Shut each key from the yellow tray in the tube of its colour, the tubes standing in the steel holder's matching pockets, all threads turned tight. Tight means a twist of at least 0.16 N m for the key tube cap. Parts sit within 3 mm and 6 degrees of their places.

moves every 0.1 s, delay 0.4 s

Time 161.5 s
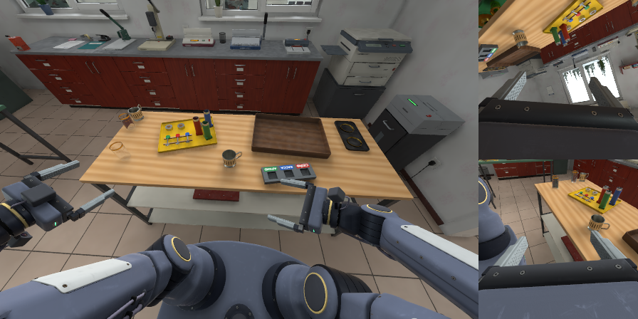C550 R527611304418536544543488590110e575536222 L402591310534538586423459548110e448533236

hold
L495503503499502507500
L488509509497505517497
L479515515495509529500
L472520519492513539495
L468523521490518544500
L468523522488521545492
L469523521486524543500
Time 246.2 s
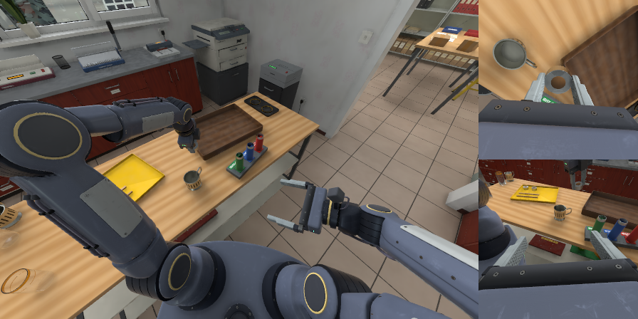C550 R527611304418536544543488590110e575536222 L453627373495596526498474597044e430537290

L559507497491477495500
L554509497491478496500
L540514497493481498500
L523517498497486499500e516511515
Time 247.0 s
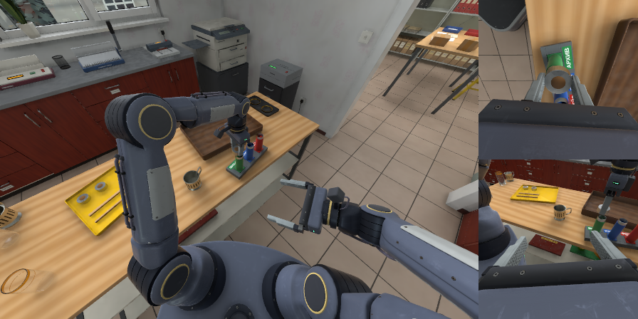C550 R526611304418536544543488590110e575536222 L498634371499600500440499580044e455545311

hold
hold
hold
L498500500
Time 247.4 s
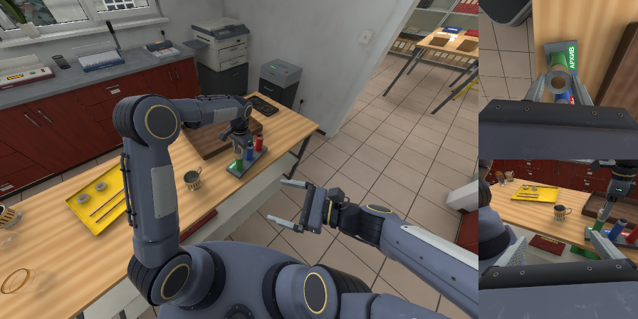C550 R527611304418536544543488590110e575536222 L500636371500600500436500577044e456547313

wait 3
L500503498
L500507498
L499509499
L499508499
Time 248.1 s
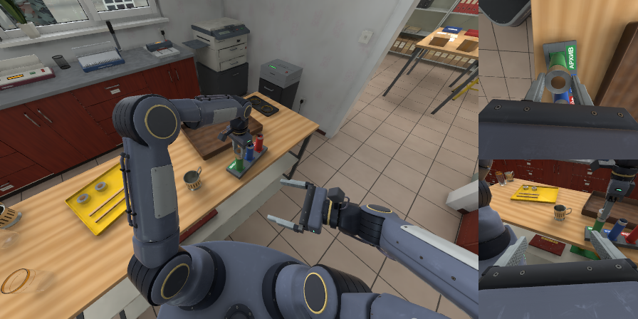C550 R527611304418536544543488590110e575536222 L500636371500600500436500577044e456547313

hold
L499501499
hold
hold
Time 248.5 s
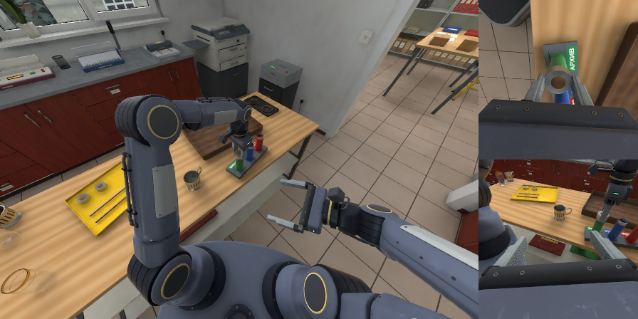C550 R527611304418536544543488590110e575536222 L500639371500600500436500577044e456548314

L499502499500510501500
L499502499500529501500
L499502499500543500500
L499503499500549500500
L499503499500550500500
L499502499500549500500
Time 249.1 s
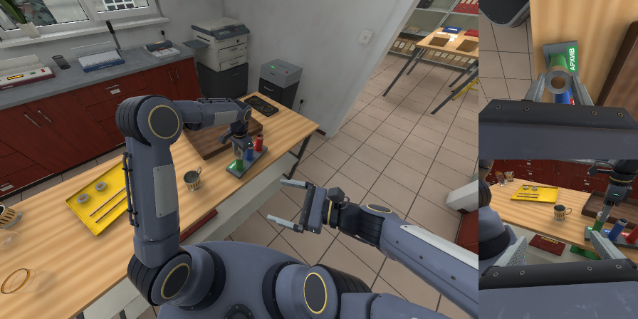C550 R527611304418536544543488590110e575536222 L500639371500600500440500580044e456548315

L499502499500549500500
L499503499500548500500
L499502499500550500500
L499502499500550500500
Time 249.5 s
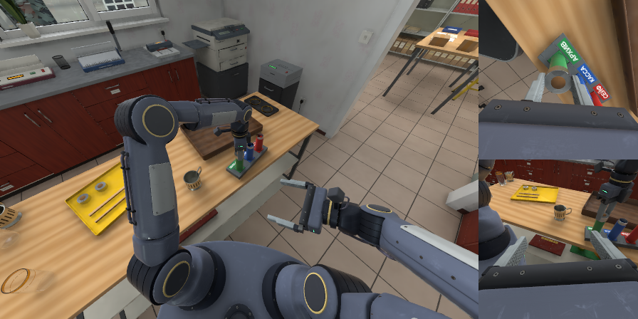C550 R527611304418536544543488590110e575536222 L500640371500600500500500600044e453550317

L499503499500550500500
L499503499500549500500
L499502499500550500500
L499502499500550500500
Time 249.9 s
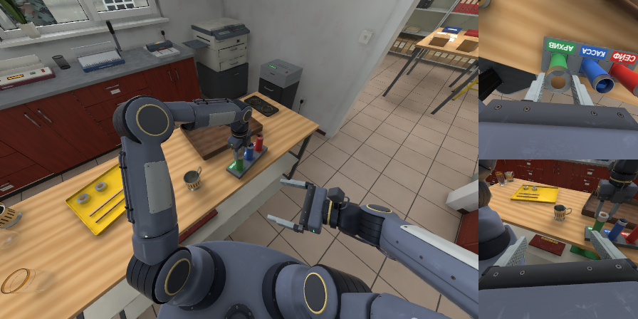C550 R527611304418536544543488590110e575536222 L500640371500600500564500577044e450552319

L499502499500550500500
L499502499500549500500
L499502499500550500500
L499502499500549500500
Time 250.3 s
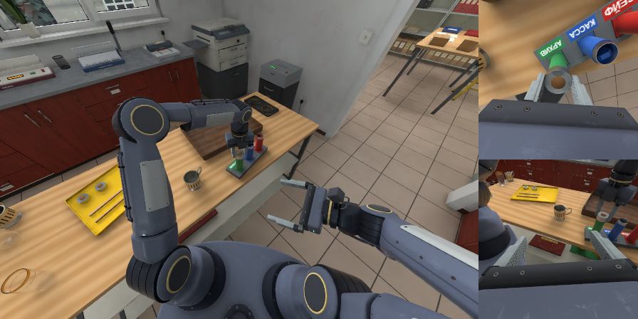C550 R527611304418536544543488590110e575536222 L500640371500600500598500518044e446554321

L499502499500550500500
L499502499500549500500
L499502499500549500500
L500501499500549501500
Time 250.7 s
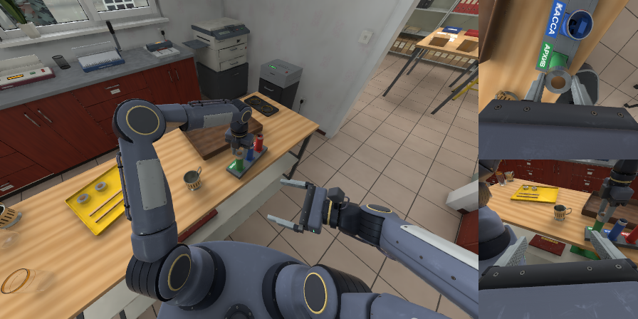C550 R527611304418536544543488590110e575536222 L500640371500600500587500451044e443557323

L500502499500549501500
L499502499500549500500
L499502499500549500500
L499502499500549500500
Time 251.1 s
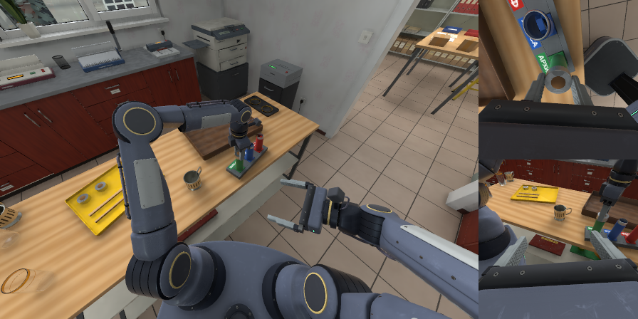C550 R527611304418536544543488590110e575536222 L500640371500600500534500406044e440559325

L499503499500549500500
L499502499500549500500
L499502498501549500500
L499502498501549501500
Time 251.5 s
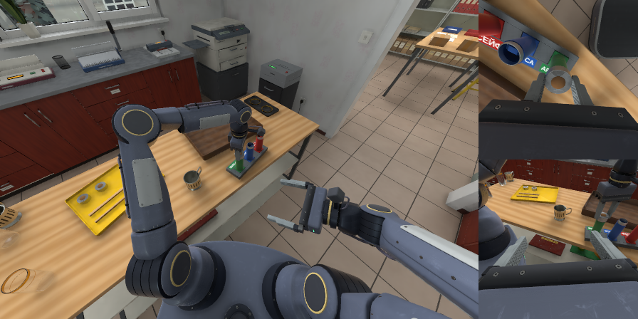C550 R527611304418536544543488590110e575536222 L500640371500600500466500406044e438563327

L499503499500549501500
L499503499500550501500
L499503499500550500500
L499503498500550501500
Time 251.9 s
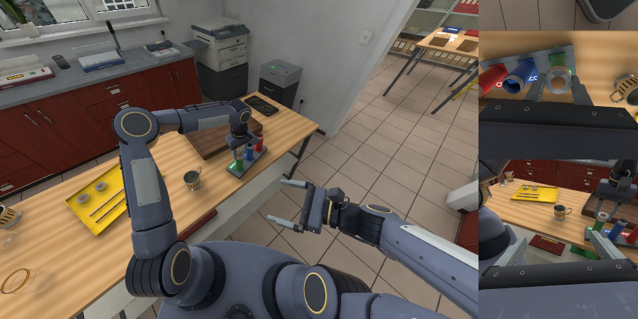C550 R527611304418536544543488590110e575536222 L500640371500600500414500449044e435566329

L499502499500550501500
L499502499500549501500
L498502499500539501500
L498502499500520500500
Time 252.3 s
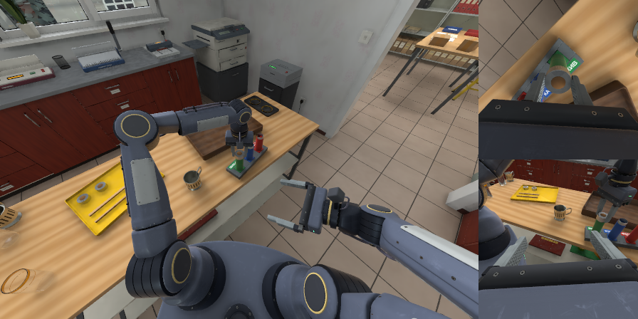C550 R527611304418536544543488590110e575536222 L500640371500600500401500515044e434569331

L498502499500506500500
hold
hold
L500499499500500500500
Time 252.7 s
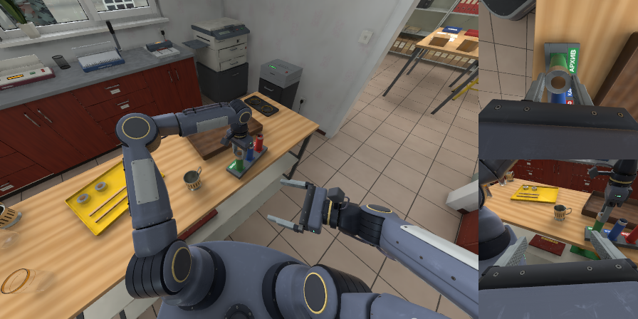C550 R527611304418536544543488590110e575536222 L500640371500600500431500573044e432572332

hold
hold
hold
L499499499500500500510
L499499499500500500509
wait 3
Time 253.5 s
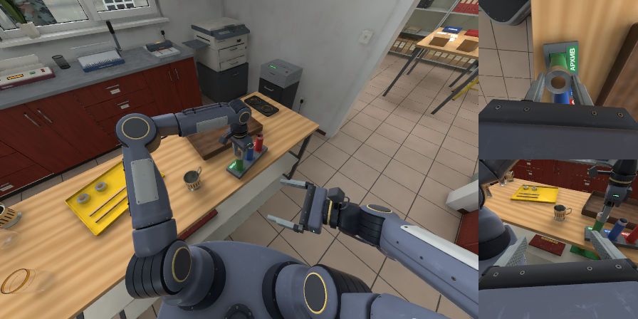C550 R527611304418536544543488590110e575536222 L500640371500600500435500576044e432573332

hold
L500500499500492500500
L500502499500470501500
L499502499500451500500
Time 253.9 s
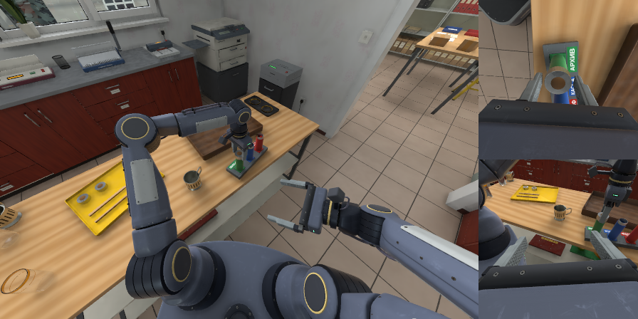C550 R527611304418536544543488590110e575536222 L500640371500600500435500576054e432573332

L499501499500442500500
L499500499500442500500e505490495
L500499499500441500500
L500499499500442500500
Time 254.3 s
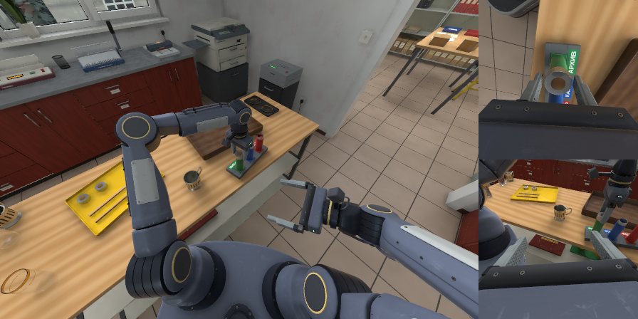C550 R527611304418536544543488590110e575536222 L500641371500600500417500556053e433571332

L500499499500441500500
L500499499501441499500e506490494
L499499499501441499500
L499499499500441500500
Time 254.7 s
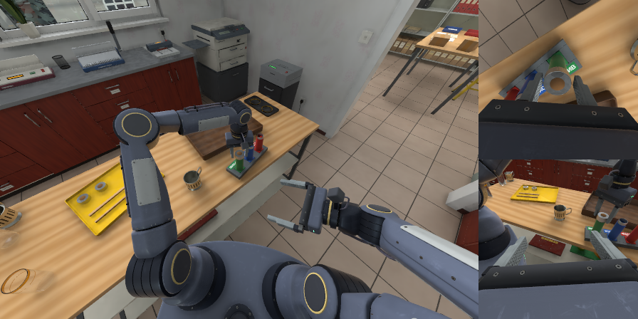C550 R527611304418536544543488590110e575536222 L500641371500600500403500476053e435567329

L500499499499442500500
L501499499500443500500
L500499499500442500500
L499500499500442499500e508492494
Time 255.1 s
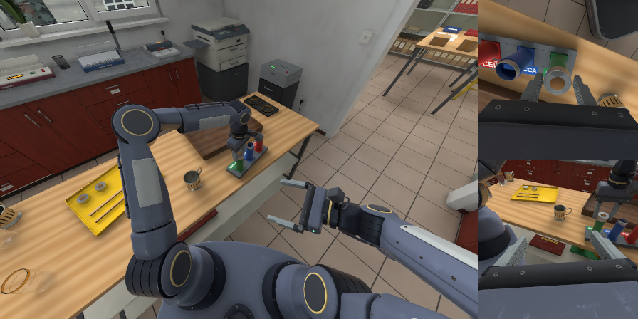C550 R527611304418536544543488590110e575536222 L500641371500600500453500412053e438562327

L499500500500441499500
L499499499500443500500
L500499499500441500500
L500499499500442500500
